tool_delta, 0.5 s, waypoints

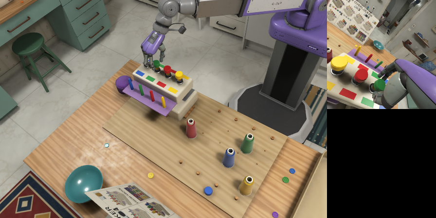R -120 782 794, 0 100 2, -73 1 -68, 38, tips 15 21 122, 24 74 123, 7 74 123, -8 31 78, -18 32 70. Base. Camera 1037, -9 81 58, 99 11 0

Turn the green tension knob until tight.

R499500499499500424486t500508500i499493500m500492500r500500499l500500501 B500500500
